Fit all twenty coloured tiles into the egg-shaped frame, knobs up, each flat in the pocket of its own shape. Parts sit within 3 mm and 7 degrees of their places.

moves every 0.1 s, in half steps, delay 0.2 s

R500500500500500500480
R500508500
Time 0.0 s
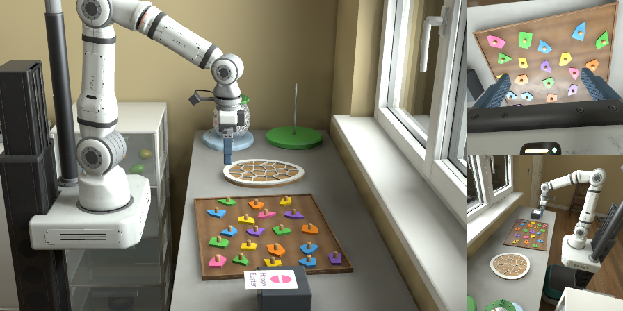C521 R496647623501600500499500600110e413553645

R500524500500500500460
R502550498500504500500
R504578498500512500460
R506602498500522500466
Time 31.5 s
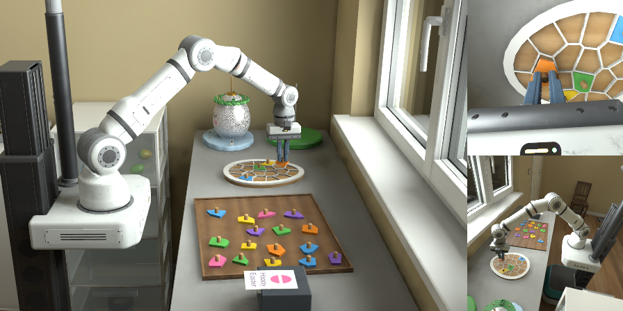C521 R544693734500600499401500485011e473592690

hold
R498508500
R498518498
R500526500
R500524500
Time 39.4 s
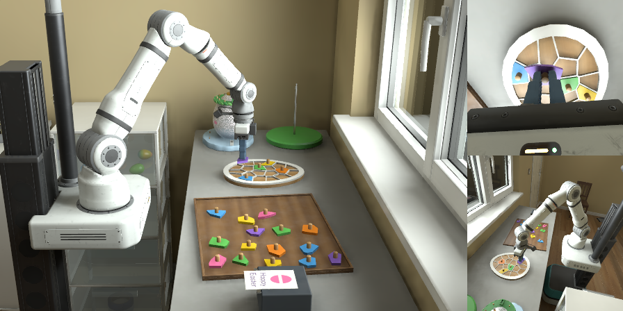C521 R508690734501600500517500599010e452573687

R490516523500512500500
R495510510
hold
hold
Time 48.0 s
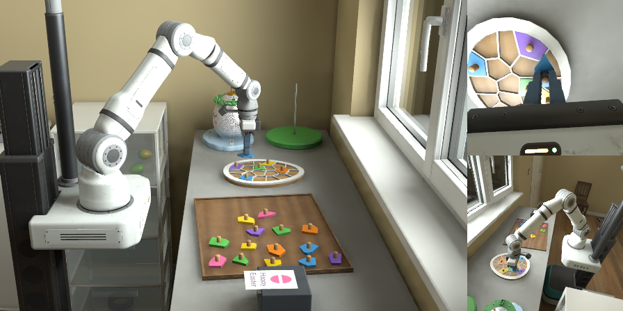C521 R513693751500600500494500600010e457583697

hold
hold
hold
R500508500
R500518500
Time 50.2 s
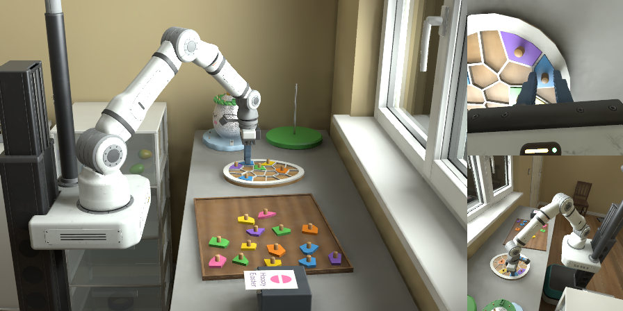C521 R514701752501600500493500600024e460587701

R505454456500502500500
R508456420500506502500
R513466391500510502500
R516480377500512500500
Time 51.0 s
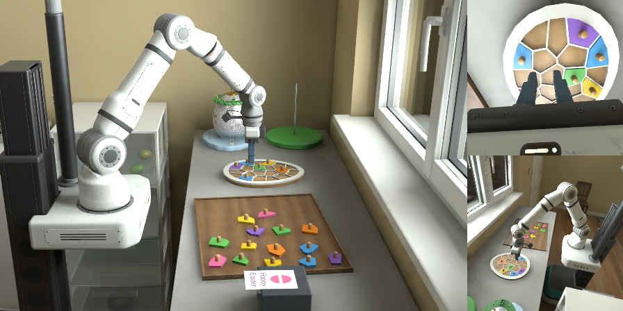C521 R517691724500600500502500600024e457574683

R516500369498514500500
R518500369498514500500
R516500369500514500500
R516500369500514500500
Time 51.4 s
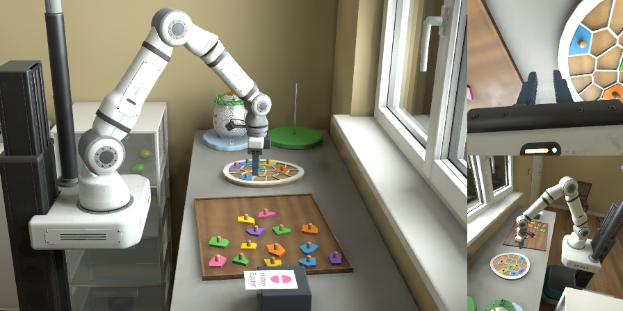C521 R520691696500600500513500599024e457569669

R516504373498514500500
R515510381498514500500
R514514401498510500500
R510518421498508500500
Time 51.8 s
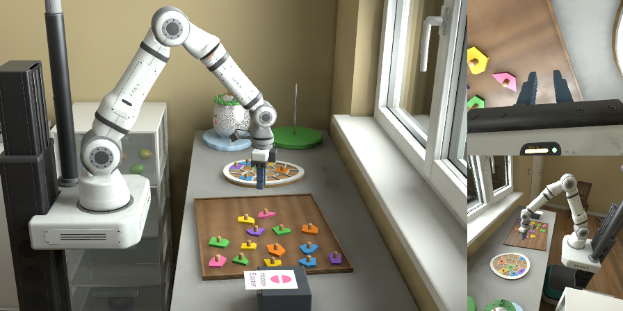C521 R523691669500600501523499597024e457567657

R508518448
R504518470
R501510488500502500500
R500504496
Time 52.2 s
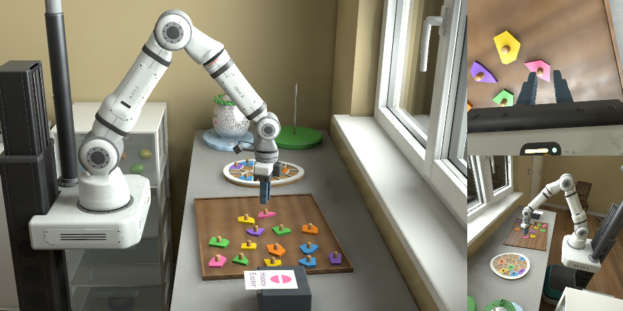C521 R525695651500600500529500596024e461569649

hold
hold
R500508500
R500516500
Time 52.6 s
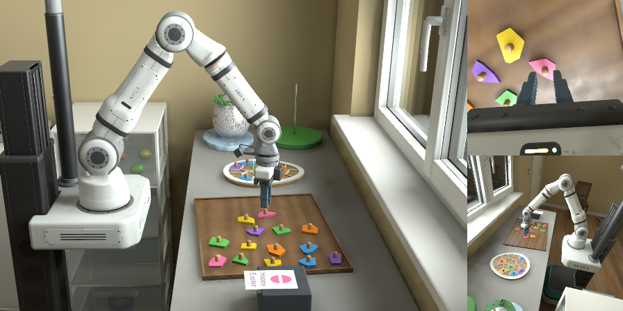C521 R525696650500600500530500596024e462569649

R500524500
R500526500
R500522500
R500514500
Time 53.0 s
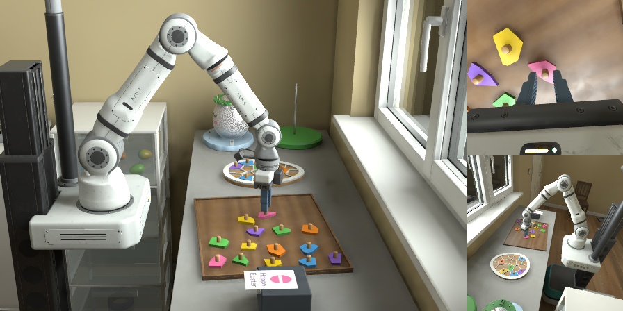C521 R525700650500600500530500596024e464571649

R500506500
hold
R500500500
R500500500500500500475
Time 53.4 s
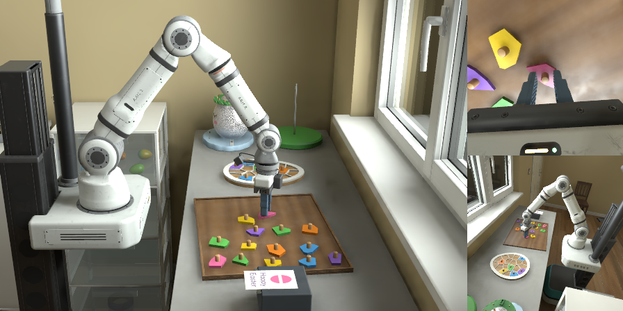C521 R525703650500600500530500596024e466572649

hold
hold
hold
hold
hold
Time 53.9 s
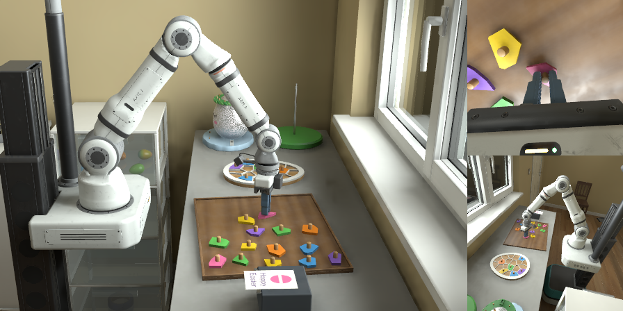C521 R525703650500600500530500596011e466572649

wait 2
R500484502
R502466506500498500500
R508448531500486500500
R515444561500472500500
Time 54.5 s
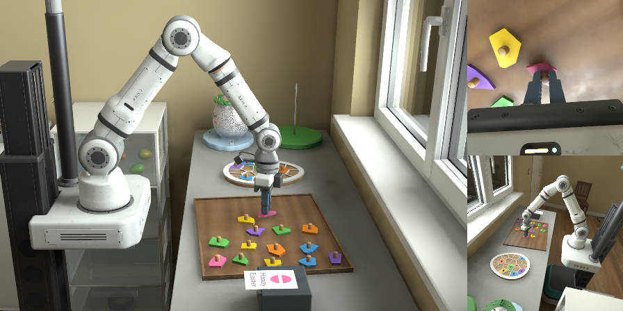C521 R525701650500600500529500596011e465572649

R525452592500454500500
R531468611500440500500
R535484621500434500500
R535494623500434500500
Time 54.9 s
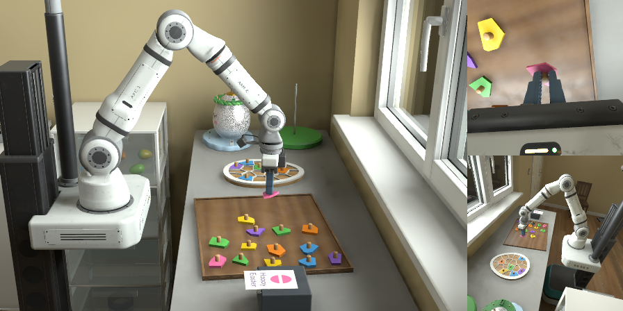C521 R529690664500600500505500600011e461569654

R533498623502434500500
R533500623502434500500
R534500625502434500500
R534500625500434500500
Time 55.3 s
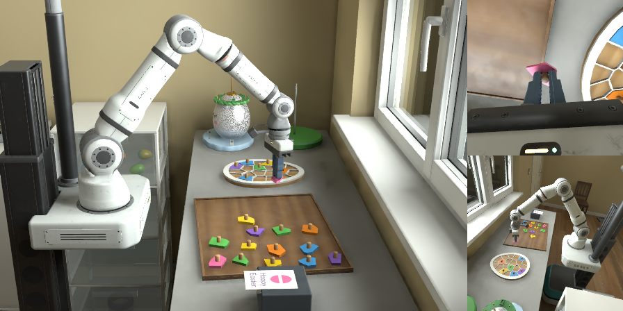C521 R537689690500600500458500591011e465574666

R535502623500434500500
R533504621502434500500
R531506617502436500500
R530510609502442498500
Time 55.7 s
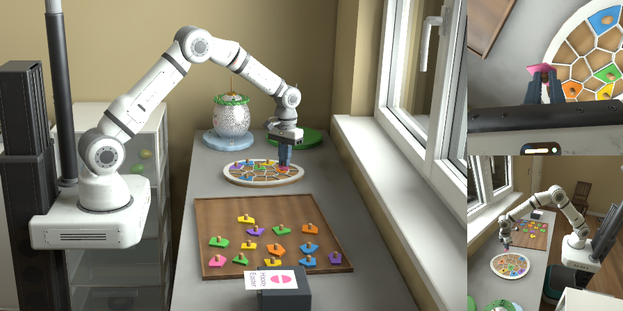C521 R544689716500600499421500561011e471583679

R525514592502452498500
R521516570500462500500
R514516547500476500500
R508516527502488500500
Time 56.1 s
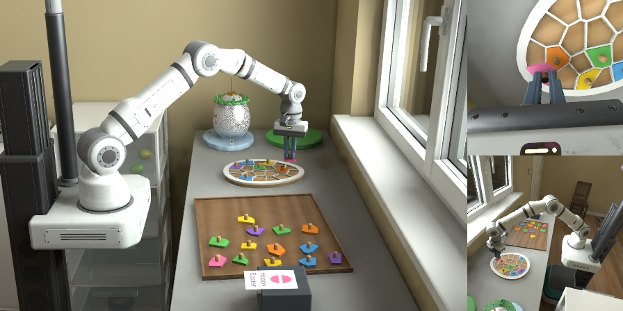C521 R550691737500600500403500525011e476596691

R503510512
hold
hold
hold
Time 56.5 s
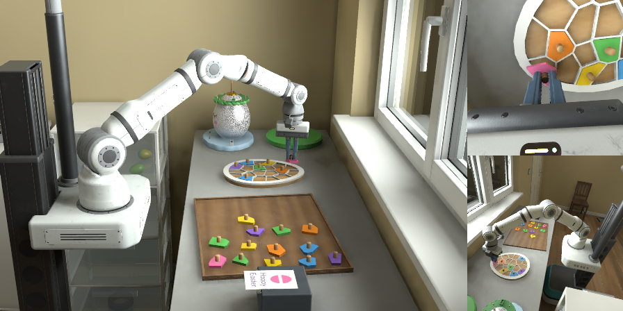C521 R552694742500600500401500517011e479603695

R500508500
R500518500
R498524500
R498524498
R500520500
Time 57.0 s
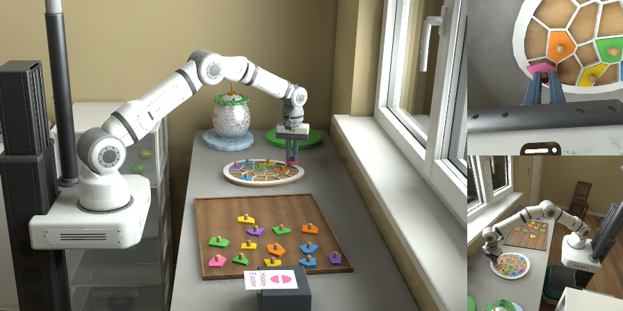C521 R552696742500600500402500517011e479603695

R500516500
R500512500
R498508500
R500506500
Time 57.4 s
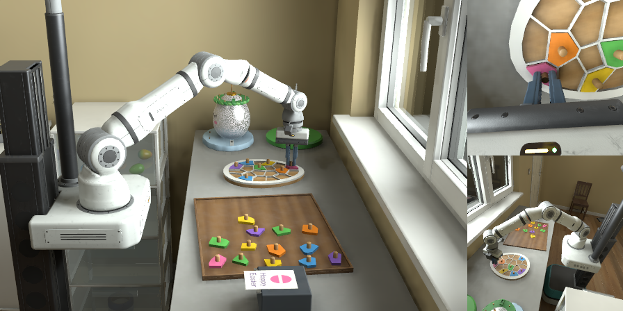C521 R552700742500600500402500517011e480605696

hold
hold
R500500498500500500514
hold
hold
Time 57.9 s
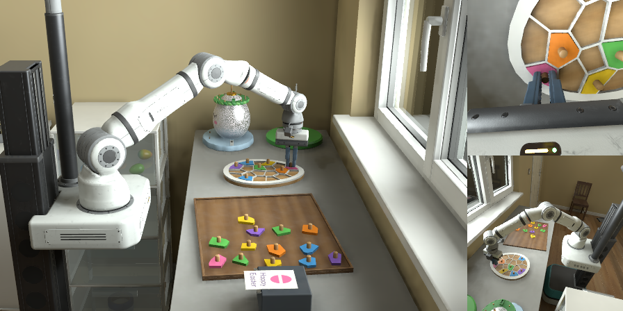C521 R552701742500600500402500517011e480606696

hold
hold
hold
R498484500
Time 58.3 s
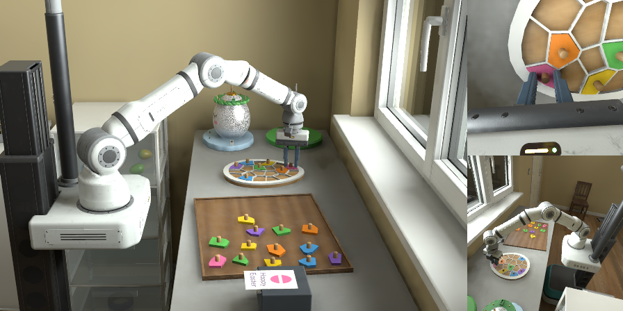C521 R552701742500600500402500517025e480606696

R497468492
R487456465
R475456434
R463464405500502500500
R457476388
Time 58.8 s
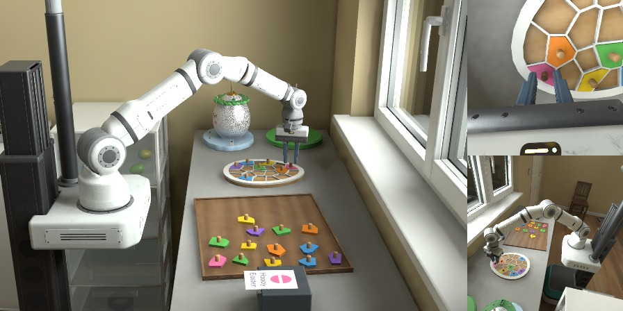C521 R551696739500600500402500517025e478601694

R453488382498502500500
R453494382498502500500
R453498382
R453498382500502500500
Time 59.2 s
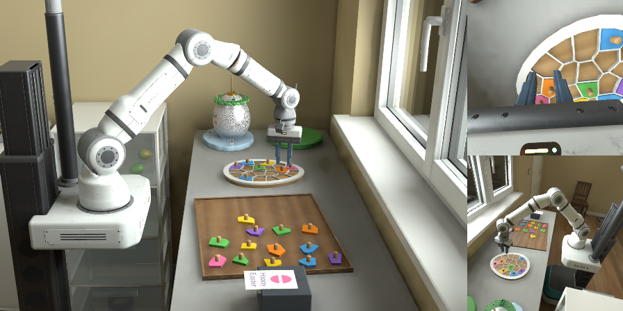C521 R542691717501600500402500518025e471584681

R453498382
R453498382
R455500382498502502500
R455500382
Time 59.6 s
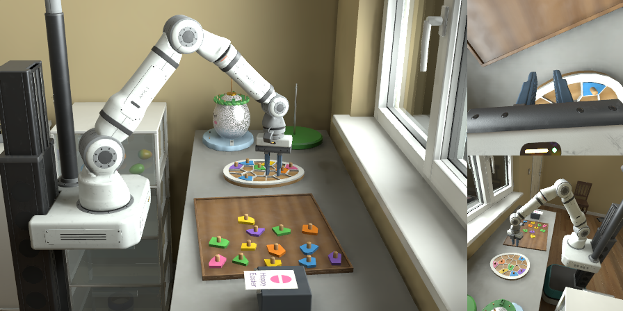C521 R532691693501600500402501520025e464573669

R455500382500502500500
R453500384500502500500
R455504388
R460510397498502500500
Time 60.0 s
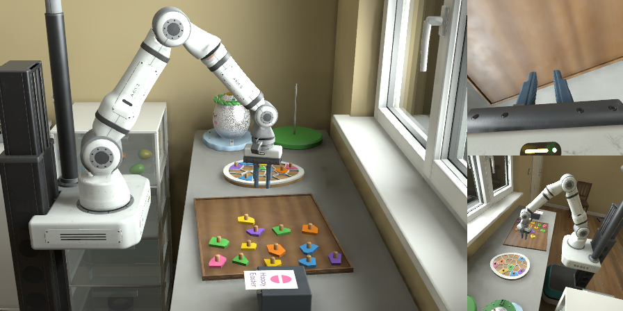C521 R522691668501600500402501521025e457567657

R469514413
R475518434
R483518457
R490516475
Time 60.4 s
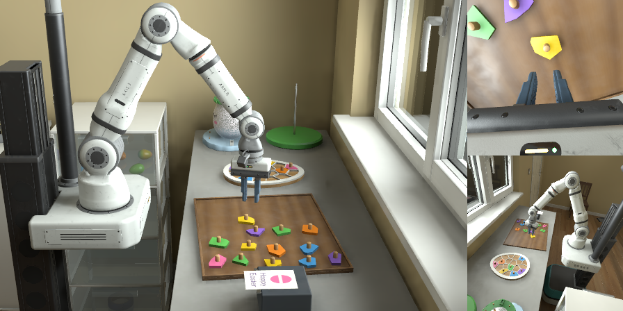C521 R513693647501600500402501522025e452564647

R495508488
hold
R500500500
hold
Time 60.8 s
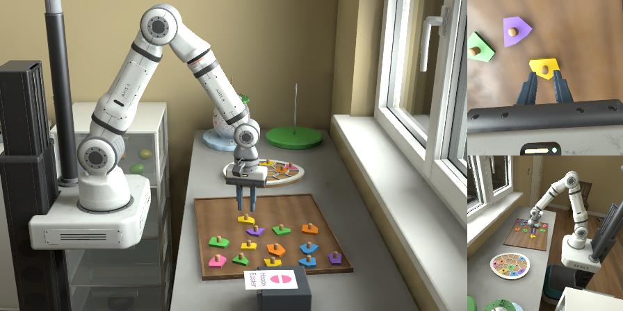C521 R510696640501600500402501522025e453564645

R500502500
R500508500
R500516500
R500524500
R500526500
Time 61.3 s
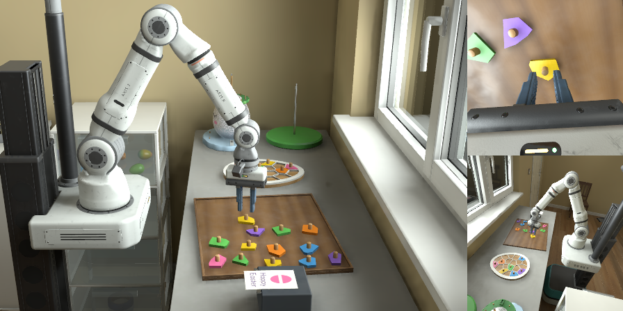C521 R510697640501600500402501522025e453564645

R500522500
R500514500
R500506500
R500502500500502500500
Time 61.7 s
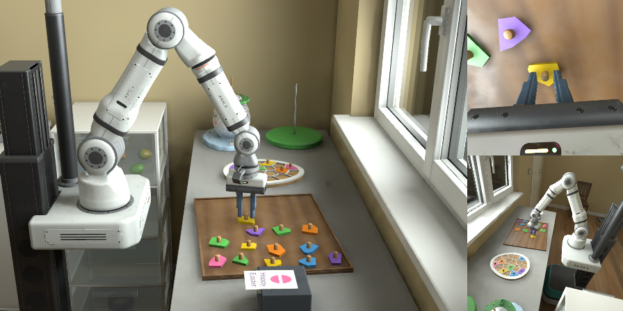C521 R510702640501600500402501522025e457567644

hold
R500500500500500500475
hold
hold
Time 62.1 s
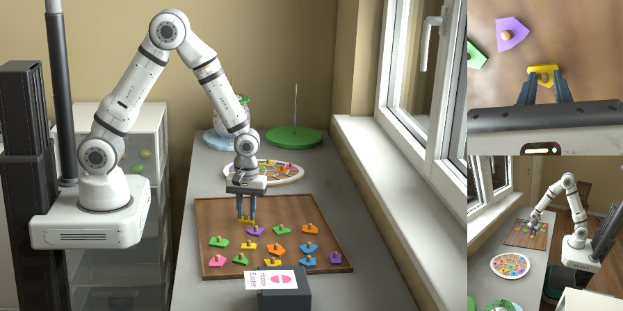C521 R510703640501600500403501523025e458567644

hold
hold
hold
hold
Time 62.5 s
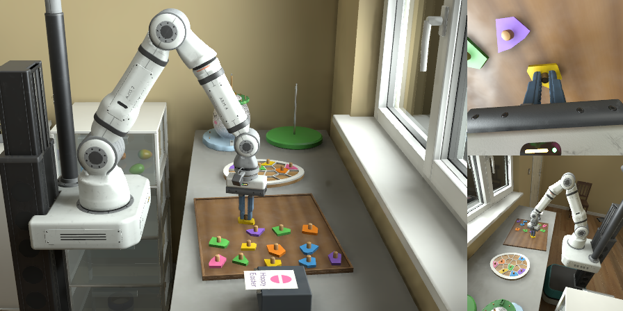C521 R510703640501600500403501523011e458567644

hold
R500484500
R502468506500502500500
R506450529500512500500
R514444555500526500500
R521452586500542500500
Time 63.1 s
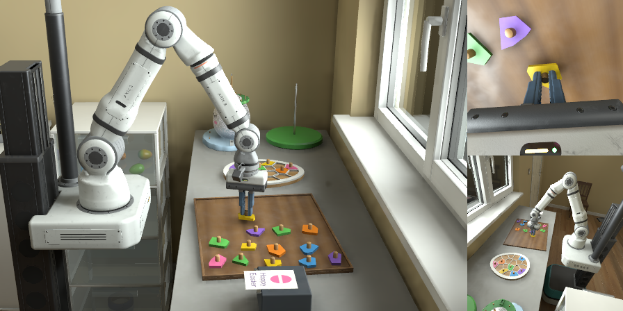C521 R511698641501600500403501524011e456566645

R526468606500554500500
R529482617502560500500
R529492619502562500500
R529498619502562500500
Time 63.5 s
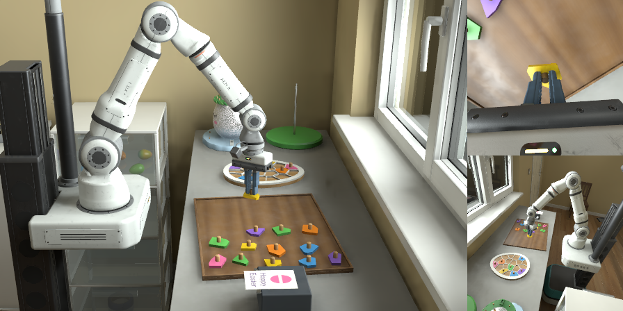C521 R515689660501600499415501553011e451563652

R529500621502562500500
R529500621502562500500
R529500621502560500500
R531504621500560500500
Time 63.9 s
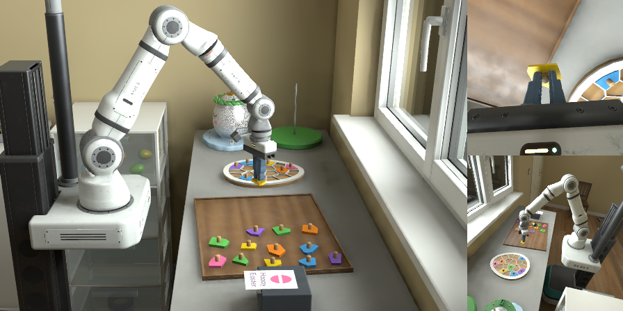C521 R522689685500600499447501585011e456567663

R529504619500562500500
R527508614502560500500
R524510604502556498500
R521514586502546498500
